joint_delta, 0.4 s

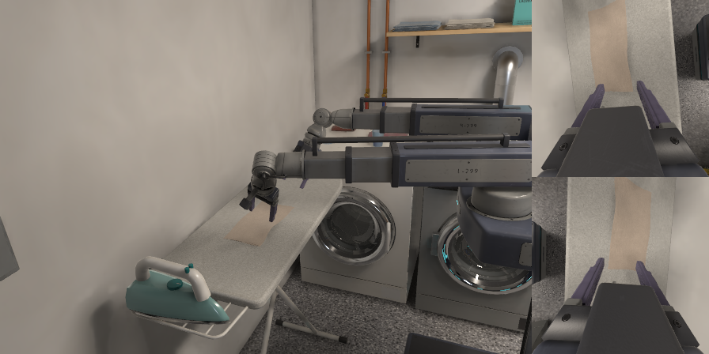R joints -5 71 71 24 -68 -93, 672 -28 995, 34 41 -85, 93 -3 36, 59. L joints 15 88 83 30 -79 -114, 678 218 994, 32 -42 -85, -93 2 -36, 60. Torso joints 707. Camera 137 1220 1596, 42 -82 -39, -90 -43 -8

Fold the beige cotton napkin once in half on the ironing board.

R498501501493496505500 L497500500492499504500 T512
